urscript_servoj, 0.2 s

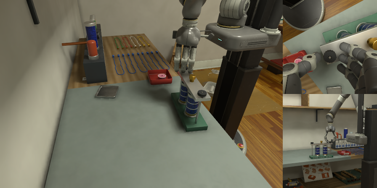R joints -29 16 2 128 -12 43 -40, 412 208 189, 0 0 -100, 50 87 0, 42, tips 0 -33 176, 30 31 178, 0 32 178, -30 31 178. Torso joints 871. Base. Camera 781 907 548, -19 -81 -56, -97 23 -1
servoj([-0.5031, 0.2770, 0.0301, 2.2264, -0.2029, 0.7455, -0.7008])
rq_move(185)
set_thumb([0.000, -0.033, 0.176])
set_index([0.030, 0.031, 0.178])
set_middle([0.000, 0.032, 0.178])
set_ring([-0.030, 0.031, 0.178])
set_torso([0.871])
set_base([0.000, 0.000, 0.0000])

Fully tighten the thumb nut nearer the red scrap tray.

servoj([-0.5043, 0.2751, 0.0295, 2.2272, -0.2032, 0.7455, -0.6973])
rq_move(186)
set_base([0.000, 0.000, 0.0003])
